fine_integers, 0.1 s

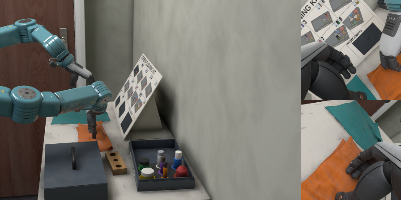R 613 7 16, 0 -1 -100, -7 100 -1, 39, tips 15 20 124, 21 73 125, 4 74 125. L 583 120 138, 0 0 -100, -100 6 0, 39, tips 15 -20 125, 21 -74 125, 4 -74 125. Base. Camera 534 -1470 665, 19 93 -33, 98 -19 3
61338,691,1644,-1120,31376,-93,3853,1500,1989,12407,2111,7320,12535,394,7365,12507,58256,12022,13814,-21559,22844,-83,3909,1548,-1967,12470,2112,-7384,12504,443,-7367,12523,0,0,0

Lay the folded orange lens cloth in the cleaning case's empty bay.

61415,668,1210,-1092,31344,-115,3862,1495,2002,12407,2095,7411,12533,401,7374,12495,58254,11990,13820,-21556,22845,-84,3931,1526,-1893,12390,2108,-7389,12501,447,-7372,12519,4,-14,0
